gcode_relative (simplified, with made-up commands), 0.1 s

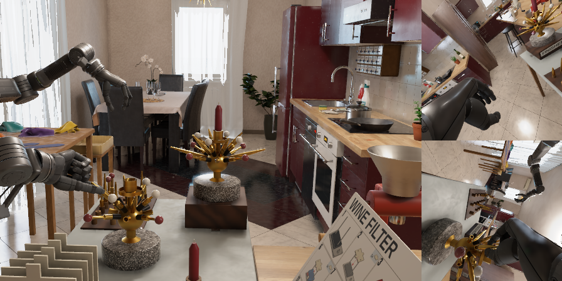R 404 -312 1086, 89 10 -44, -11 99 0, 0, tips 15 36 125, 16 57 126, 7 45 64, -10 42 57, -22 42 51. L 489 333 1184, 9 -2 -100, -98 18 -9, 26, tips 15 -26 125, 21 -67 125, 4 -67 125, -12 -67 122, -28 -70 109. Base. Camera 397 -1275 1391, 26 94 -20, 96 -26 2

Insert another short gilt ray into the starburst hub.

T1 G91 G1 X2.7 Y0.2 Z-2.9
T2 G91 G1 X0.0 Y0.0 Z0.0 A0.0 B0.0 C0.0 S25.5
